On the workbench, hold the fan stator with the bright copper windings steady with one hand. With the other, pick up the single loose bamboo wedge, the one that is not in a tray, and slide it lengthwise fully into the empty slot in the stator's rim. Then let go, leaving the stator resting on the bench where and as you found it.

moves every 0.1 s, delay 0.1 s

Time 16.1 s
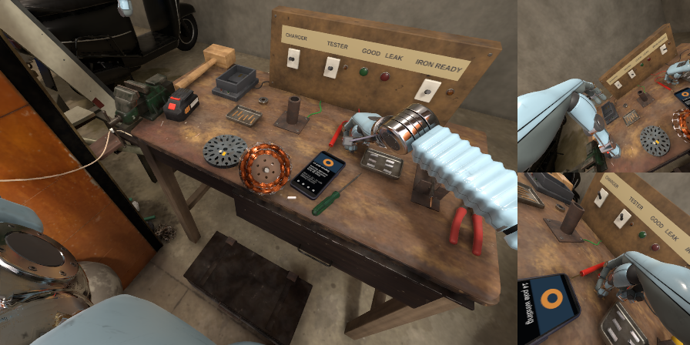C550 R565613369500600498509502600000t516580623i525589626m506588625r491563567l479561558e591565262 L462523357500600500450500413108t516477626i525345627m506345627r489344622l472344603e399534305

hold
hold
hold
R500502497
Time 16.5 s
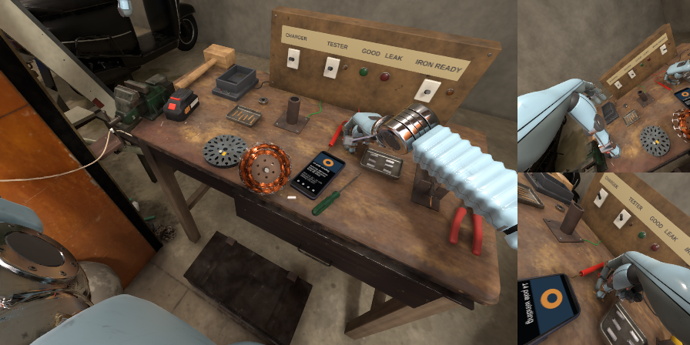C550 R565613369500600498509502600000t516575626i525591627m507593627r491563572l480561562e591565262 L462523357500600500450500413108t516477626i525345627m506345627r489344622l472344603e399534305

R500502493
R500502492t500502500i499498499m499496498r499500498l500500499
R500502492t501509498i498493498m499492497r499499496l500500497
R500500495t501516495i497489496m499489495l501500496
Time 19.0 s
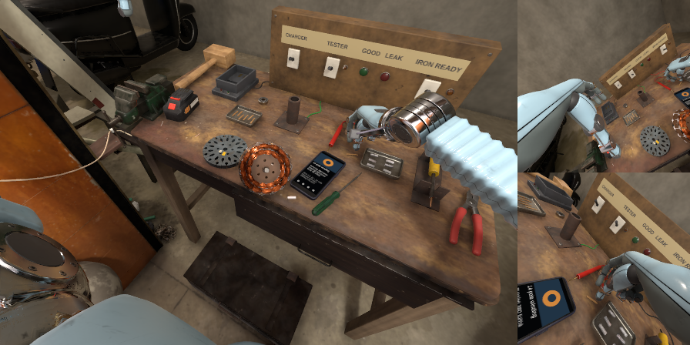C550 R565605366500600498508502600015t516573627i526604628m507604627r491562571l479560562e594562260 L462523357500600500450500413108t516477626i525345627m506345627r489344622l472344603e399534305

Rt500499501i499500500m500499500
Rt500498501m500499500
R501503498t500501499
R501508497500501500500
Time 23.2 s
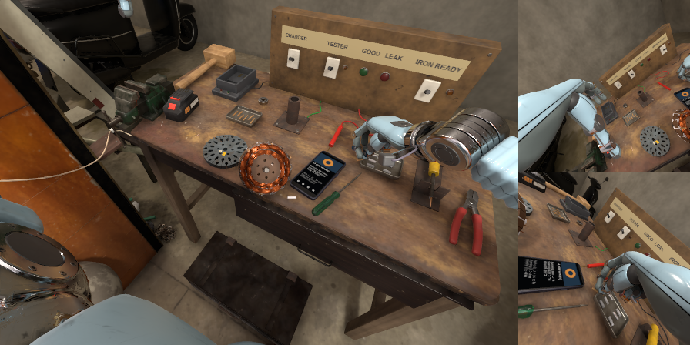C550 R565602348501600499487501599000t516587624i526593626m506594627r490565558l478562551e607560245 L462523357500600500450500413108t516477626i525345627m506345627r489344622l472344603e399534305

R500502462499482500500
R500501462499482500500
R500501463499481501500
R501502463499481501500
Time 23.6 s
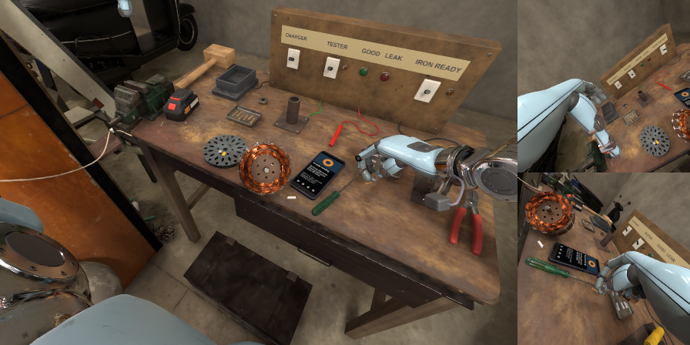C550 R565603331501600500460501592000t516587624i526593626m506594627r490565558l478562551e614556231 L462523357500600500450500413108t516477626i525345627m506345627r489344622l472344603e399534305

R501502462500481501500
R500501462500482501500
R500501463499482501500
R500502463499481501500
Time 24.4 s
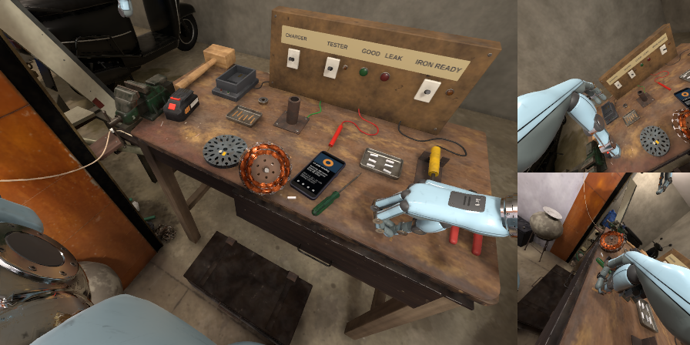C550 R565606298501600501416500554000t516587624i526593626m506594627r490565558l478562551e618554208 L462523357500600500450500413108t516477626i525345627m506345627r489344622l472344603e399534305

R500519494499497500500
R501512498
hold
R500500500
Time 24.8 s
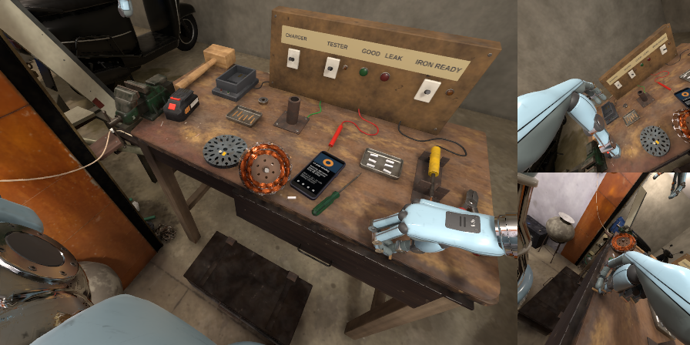C550 R565612295500600500413500550000t516587624i526593626m506594627r490565558l478562551e618556208 L462523357500600500450500413108t516477626i525345627m506345627r489344622l472344603e399534305

hold
hold
R499501500
R498502500
R497502500
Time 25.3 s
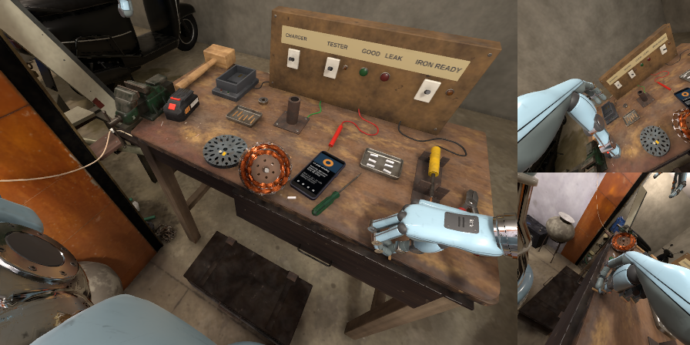C550 R565612295500600500413500550000t516587624i526593626m506594627r490565558l478562551e618556209 L462523357500600500450500413108t516477626i525345627m506345627r489344622l472344603e399534305

R497501500
hold
hold
hold
Rt502512494i498494498m500491496r499500501l500500501
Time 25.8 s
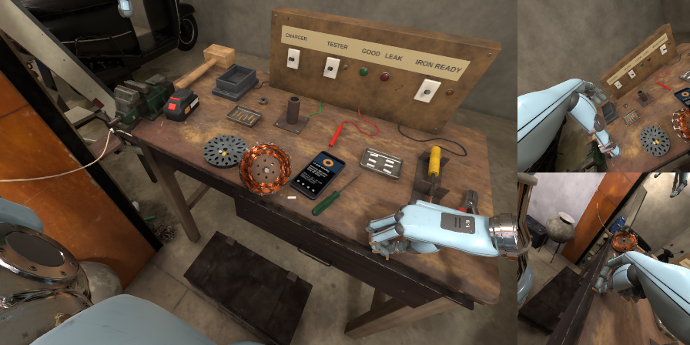C550 R564613295500600500413500550000t516587624i526593626m506594627r490565558l478562551e618556209 L462523357500600500450500413108t516477626i525345627m506345627r489344622l472344603e399534305

Rt501502498i499501499m500499498r500500502l500500503
Rt501492502i501508501m500507500r500499507l501499509
Rt500488502i501511501m500510500r500499508l502498509
Rt500491502m500509501
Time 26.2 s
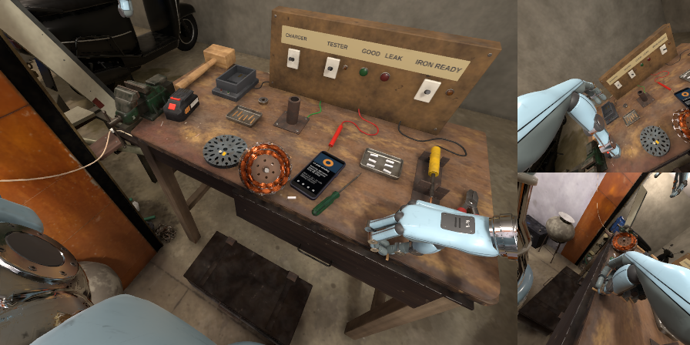C550 R564613295500600500413500550000t517584624i526598626m507598626r490564562l478561557e618556209 L462523357500600500450500413108t516477626i525345627m506345627r489344622l472344603e399534305

Rt500491502i500506501l501499504
Rt500493501i499502500r500500503l501500502
Rt500492502i499500500r500499505
R501499499t500499500i500498500m500498500r500499503l501501500
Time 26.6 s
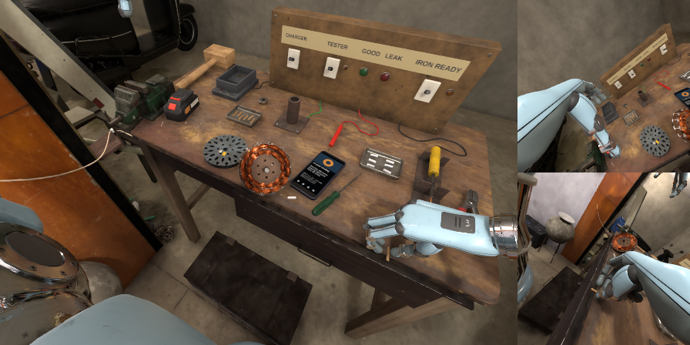C550 R564612295500600500413500550014t516574626i526605627m507604627r490564568l479560562e618556209 L462523357500600500450500413108t516477626i525345627m506345627r489344622l472344603e399534305

R501495499t500502499i500497500r500500497l501500496
R500489500t500502500i501500500m500501500r500500501l501500500
R499484500i500501500
R500484499
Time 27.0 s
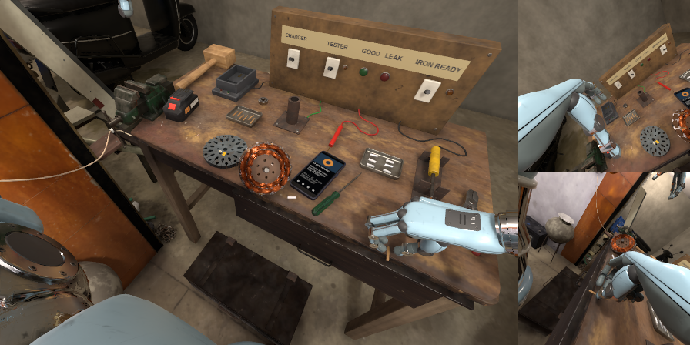C550 R564609295500600500413500550013t516574626i526603627m507604627r491563569l480560561e618555209 L462523357500600500450500413108t516477626i525345627m506345627r489344622l472344603e399534305

R500488499
R500494500
hold
R500499500
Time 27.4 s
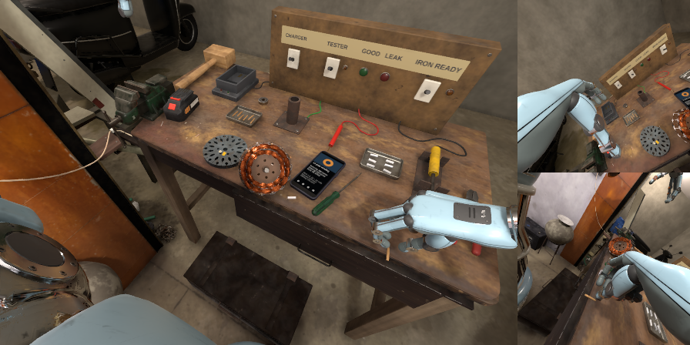C550 R564605295500600500413500550014t516574627i526604627m507605627r491563571l480560562e618552208 L462523357500600500450500413108t516477626i525345627m506345627r489344622l472344603e399534305

hold
hold
Rt500498500i500503501m500499500
Rt499488503i499514503m499490495
Rt500474504i497529505m499477482
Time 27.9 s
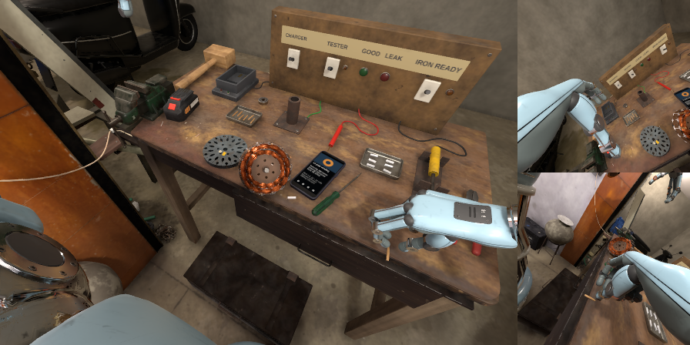C550 R564605295500600500413500550015t516573627i526605628m507605627r491563571l480560562e618552208 L462523357500600500450500413108t516477626i525345627m506345627r489344622l472344603e399534305

R500500500t500459501i494540501m500469465
Rt501467499i495532498m501476465
Rt501478497i494522495m501488479
Rt500487497m501496491
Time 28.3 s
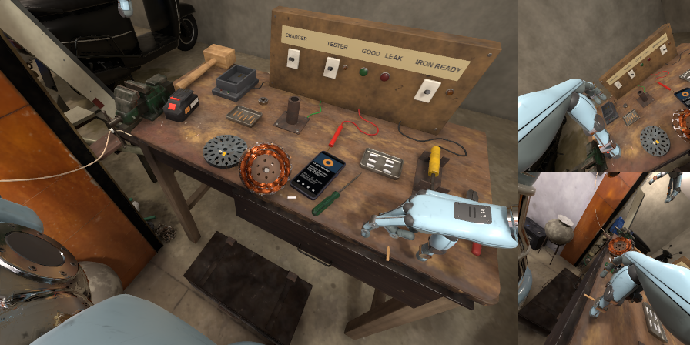C550 R564605295500600500413500550057t516536629i520645631m506573593r491563571l480560562e618552208 L462523357500600500450500413108t516477626i525345627m506345627r489344622l472344603e399534305

Rt500496499m501499494
Rt500496499i499501499
Rt499497499
Rt500496499
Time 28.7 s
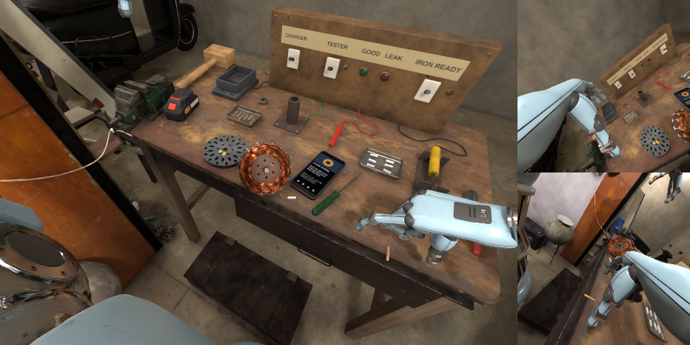C550 R564605295500600500413500550070t516525628i517655628m507569582r491563571l480560562e618552208 L462523357500600500450500413108t516477626i525345627m506345627r489344622l472344603e399534305

Rt500499499
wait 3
Li500499500
Lt500503499i500496498m500498499r500499500
Lt500508497i500491494m500493496r500495497l500498498
Lt500511495i500488492m500488493r500490494l500494494
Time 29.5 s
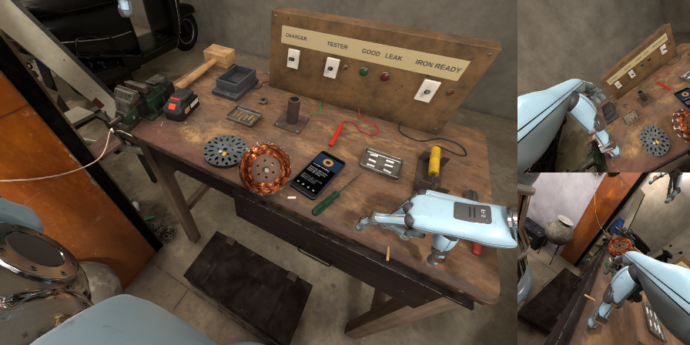C550 R564605295500600500413500550071t516524627i517655627m507569581r491563571l480560562e618552208 L462523357500600500450500413108t516477626i525343627m506345627r489344622l472344603e399534305

Lt500511494i500489493m500488492r500488493l500491490
Lt500507495m500492494r500490493l500492492
Lm500496497l500495494
Ll499495494
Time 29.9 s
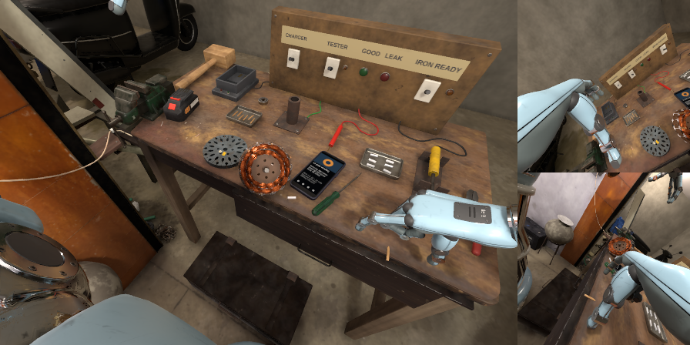C550 R564605295500600500413500550071t516524627i517655627m507569581r491563571l480560562e618552208 L462523357500600500450500413108t516490620i525330619m507331619r488331615l473338597e399534305

hold
R499499502500502500500t500505501i500489500 L503504498500502499500
R498498508500506500500t500509502i500488500 L508513496498505496500
R497496514500511500500t500511500i500488500 L513522494495508493500
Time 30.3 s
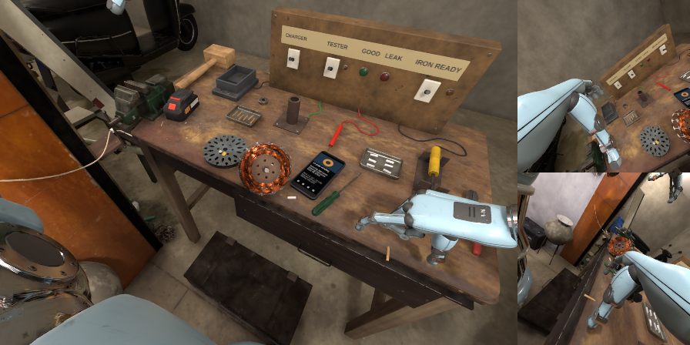C550 R564605295500600500414500551069t516525627i517652627m507569581r491563571l480560562e618552209 L463524357500600500449500414108t516491619i525330618m507330618r488329613l472333591e399535305

R495494518500515500500t500511500i500488500 L518530491494511491500
R495494520500517500500t500511499i500488500 L521534489493513490500
R496495520501518500500t500507500i500488500 L522535490493513490500
R497497519501518500500i500488500 L523536490493513490500
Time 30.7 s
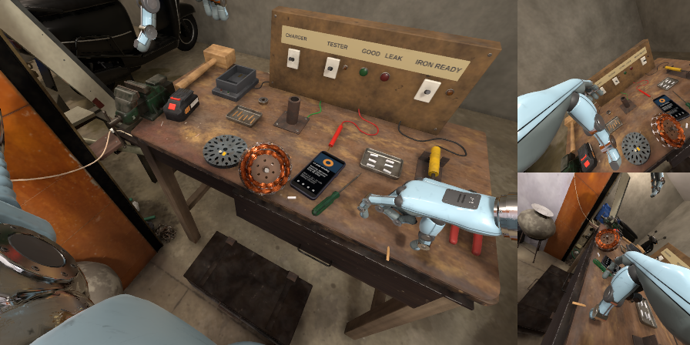C550 R563603303500600499427501568046t517539627i517635627m507569581r491563571l480560562e619551211 L471536353512599490436500423108t516491619i525330618m507330618r488329613l472333591e402551306

R498498517500518500500i500488500 L523536489492513489500
R499500516500518500500t500504498i500488500 L522536490492513489500
R500500516501518500500t500509500i500488500 L522535491493513490500
R501500514501518500500t499512500i499488500e497510509 L523536490493513490500
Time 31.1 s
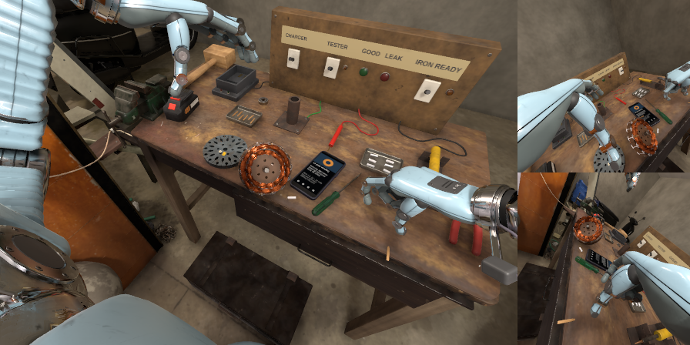C550 R562602311500600499449501586035t517543628i517619627m507570581r491563571l480560562e619550215 L482552348525594475422504438108t516491619i525330618m507330618r488329613l472333591e407569304

R503501512500518500500t499512500i500488500 L523536490493513490500
R504501511500518500500t499512499i500495500m500499500 L523536490493513490500
R505500510501518499500t500512499i501495500 L523536490493513490500
R504500508501518499500t499512499i500497500 L520538496493511491500
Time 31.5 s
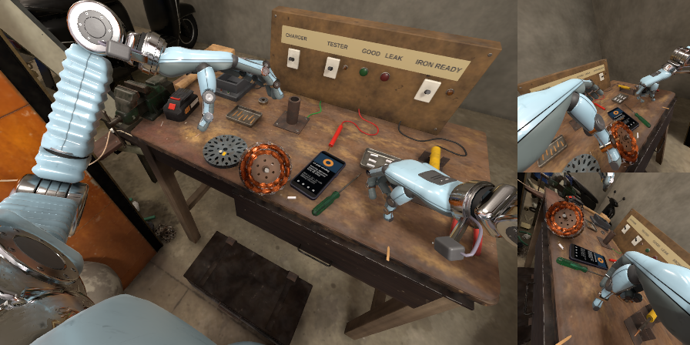C550 R563602317500600499477501597015t517557628i516606627m507570582r491563571l480560562e616558220 L494570342532585457411512457108t516491619i525330618m507330618r488329613l472333591e417587299

R505501505500518500500t499511501 L511540510495507493500
R506501504500518500500t499511499 L506539518498505498500
R505501502500518500500t499508499 L505534516499506505500
R505501501500518500500t498505498 L507526510499507509500
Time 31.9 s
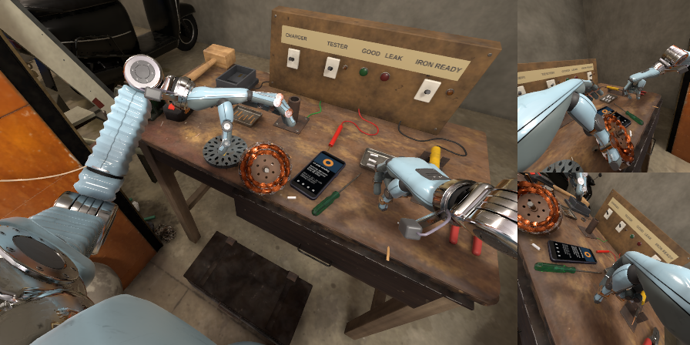C550 R565603320500600500502500600002t518569628i517604627m507570582r491563571l480560562e614563223 L499585345534579449408517466108t516491619i525330618m507330618r488329613l472333591e423592298

R505501499500518499500 L510516502499507511500
R505501497500518499500 L510509496499507511500
R505500495500517500500e491508514 L508505495499506509500
R503500495500517500500e491507515 L505505496500503505500
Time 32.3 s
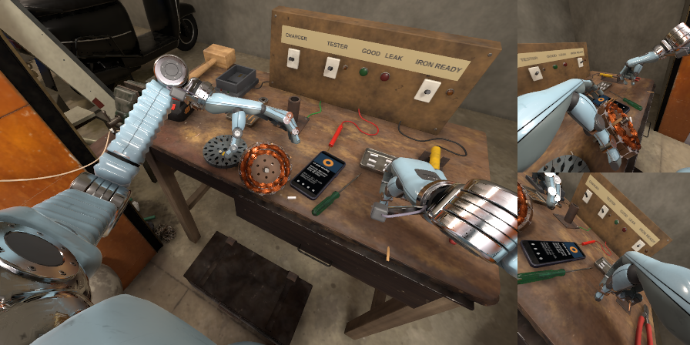C550 R568603320500600501530500595000t518574627i517604627m507569582r491563571l480560562e610570229 L502594346515581444403502477108t516491619i525330618m507330618r488329613l472333591e427588306

R501499497502517500500t498499500 L502506495500501502500
R496498500505515501500 L501507494
R491497505509513503500 L501508493
R489495507511512503500 L501508493
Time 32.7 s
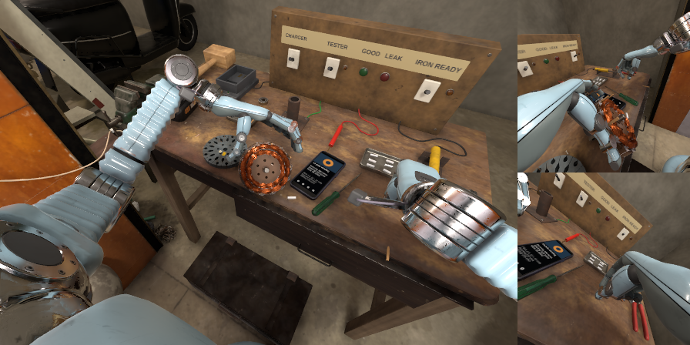C550 R568602319499600505553496585000t518575627i517604627m507569582r491563571l480560562e605574235 L503597344509581443402497480108t516491619i525330618m507330618r488329613l472333591e428588306

R488494507512512503500 L501508493
R488494506513512503500 L501506494i500511507m500511507r500511507l500508509
R489494505513512503500 Li500513508m500512508r500512508l500509510
R490494503512512503500e483511512 Li500513508m500512508r500512508
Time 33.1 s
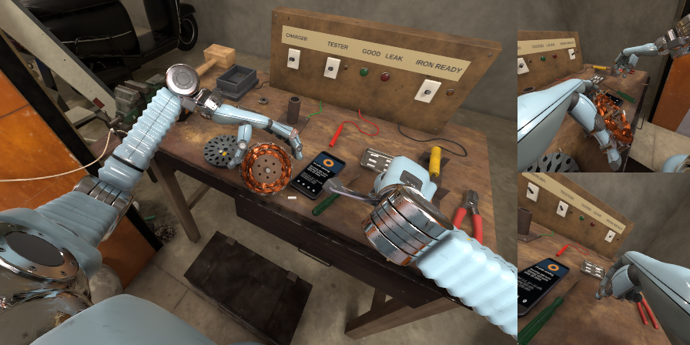C550 R563600323496597524568485571000t518575627i517604627m507570582r491563571l480560562e597582240 L504600342509581443402497480108t516491619i525332620m507332619r489331614l472335593e427590304

R491494501512512503500 Li500512504m500512504r500511504l501508508
R491493500513512503500 Li500499500m500512502r500512502l501509506
R490494499513512503500 Li499500500m500499500r500504501l501506504
R490495498513512503500e473520503 Lt500495502i499505502m500497500l500499500
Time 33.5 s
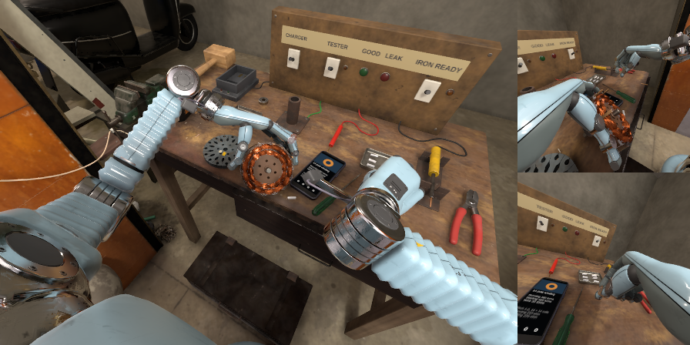C550 R558596325498590543581476553000t518575627i517604627m507570582r491563571l480560562e589587245 L504601342509581443402497480108t516491619i525343626m506348627r489348622l472347605e427590304

R491495496512512504500e465528496 Lt500490505i499512504m500500501r500498500e503503499
R492496494512512504500e464529492 Lt500485506i499515505m500506501
R494498491513512503500e467525489 Li499515505
R498501487513512503500e472522485 Lt499486505i499520506m500509501r500504500l500503502
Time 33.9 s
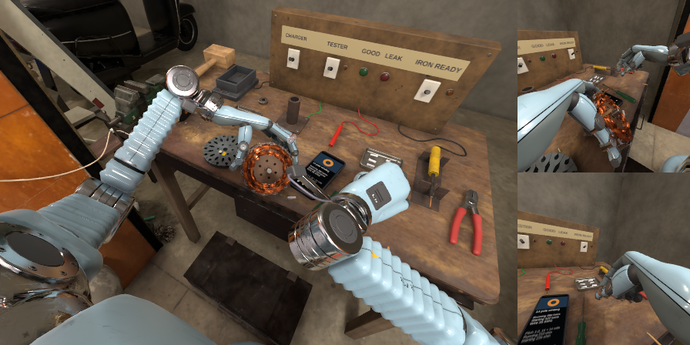C550 R555594324502580560591473532000t518575627i517604627m507570582r491563571l480560562e575598244 L504600342509581443402497480108t516487622i525342626m506346627r489348623l472346605e428590303

R502504483513512503500e477520480 Lt499488504i499521506
R505507479513512503500e479519476 Li499521506m500510502
R505508477513513503500e479518474 Lt499489502i499524504m500512501r500506500l500506500
R504509476513513503500e478516473
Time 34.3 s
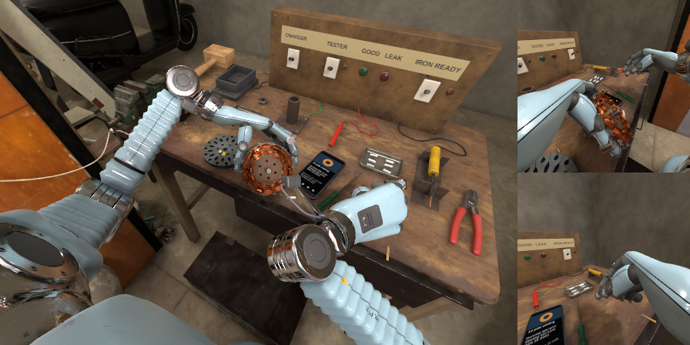C550 R555594317511567573596474509000t518575627i517604627m507570582r491563571l480560562e564607236 L504600341510581443402497480108t516476626i525343626m506348627r489352623l472349607e428591303

R504510476513512503500e477514472
R504510475513512503500e475513470
R503511474512512503500e471512468 Lt500491502i498525505m500513501
R502513472512512503500e468510466
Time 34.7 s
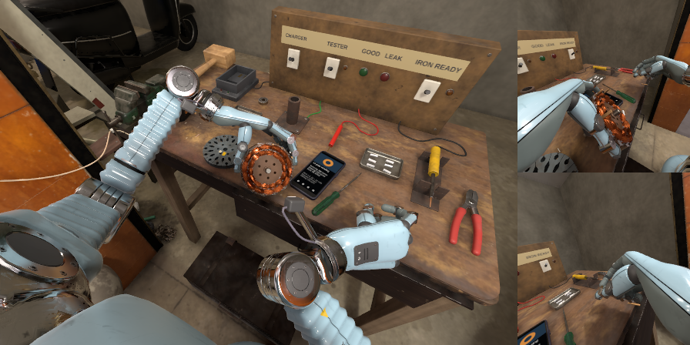C550 R558599305525551583597480483000t518575627i517604627m507570582r491563571l480560562e550615219 L504601341510581443402497480108t516477626i526345626m506349627r489357622l472355606e428591303

R502514471513513503500e467507466
R501514471513513503500e466504468
R500515471513512504500e471501472
R500518473512511503500e479499477
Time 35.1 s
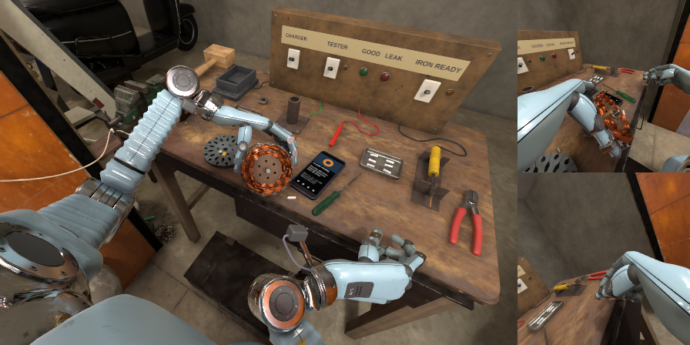C550 R559603294537537585593489464000t518575627i517604627m507570582r491563571l480560562e539617208 L504601342510581443402497480108t516478626i526345626m506350627r489357622l472355606e428591303

R501521478510510502500
R502523487507507502500 Lt499491502i498525506m500512502
R503522497e492499495
R503517502500501501500
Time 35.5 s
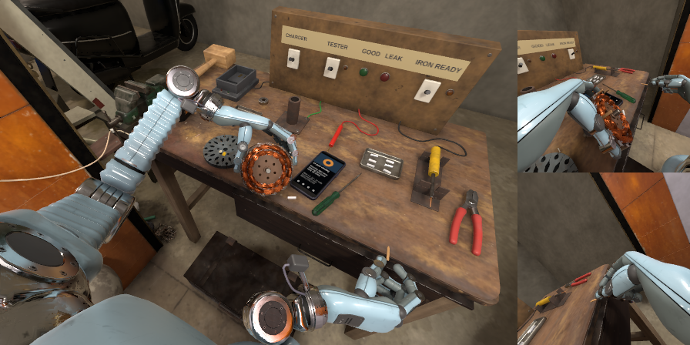C550 R560612284548526584587499451000t518575627i517604627m507570582r491563571l480560562e533617200 L504601342510581443402497480108t516478626i525345626m506350627r489357622l472355606e428591303

hold
R500501501 Lt499492502i498526506
hold
hold
